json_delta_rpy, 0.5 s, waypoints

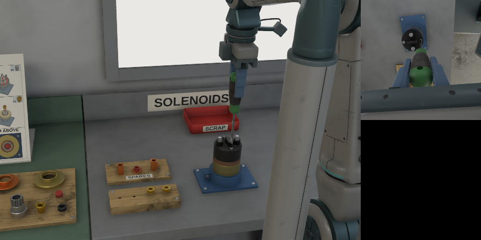R 458 118 280, 0 0 -100, -99 -13 0, 31. Base. Camera -546 326 730, 88 -7 -47, -6 -100 3

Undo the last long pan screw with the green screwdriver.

{"arm": {"position": {"x": 0.1, "y": 0.1, "z": -2.1}, "rotation": {"roll": -0.1, "pitch": 0.0, "yaw": 65.3}, "grip": 0.20}, "base": {"forward": 0.1, "left": 0.0, "turn_left": 0.0}}
